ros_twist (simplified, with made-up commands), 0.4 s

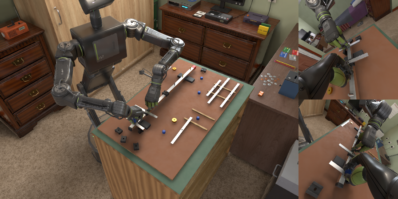R 515 -105 938, 0 0 -100, -25 97 0, 5, tips 13 36 124, 24 56 126, 4 57 125, -10 43 56, -22 42 50. L 479 34 929, 3 -4 -100, -50 86 -5, 0, tips 12 -42 120, 23 -46 123, 4 -47 124, -10 -42 60, -21 -40 55. Base. Camera 1254 -534 1926, -58 42 -70, 61 79 -3

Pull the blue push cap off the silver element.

right_twist: {linear: {x: -0.002, y: 0.000, z: 0.017}, angular: {x: 0.00, y: 0.00, z: 0.00}}
right_gripper: {position: 0.000}
right_thumb: {thumb_x: -0.010, thumb_y: -0.050, thumb_z: 0.036}
right_index: {index_x: 0.005, index_y: 0.024, index_z: 0.015}
right_middle: {middle_x: 0.000, middle_y: 0.020, middle_z: 0.016}
right_ring: {ring_x: 0.000, ring_y: -0.003, ring_z: 0.006}
right_little: {little_x: 0.001, little_y: -0.002, little_z: 0.005}
left_twist: {linear: {x: -0.002, y: 0.000, z: -0.003}, angular: {x: 0.00, y: 0.00, z: 0.00}}
left_gripper: {position: 0.000}
left_thumb: {thumb_x: 0.001, thumb_y: 0.002, thumb_z: -0.001}
left_index: {index_x: 0.000, index_y: 0.000, index_z: 0.000}
left_middle: {middle_x: 0.000, middle_y: -0.003, middle_z: 0.002}
left_ring: {ring_x: 0.000, ring_y: 0.000, ring_z: 0.000}
left_little: {little_x: 0.000, little_y: 0.000, little_z: 0.000}
cmd_vel: {linear: {x: 0.000, y: 0.000}, angular: {z: 0.000}}
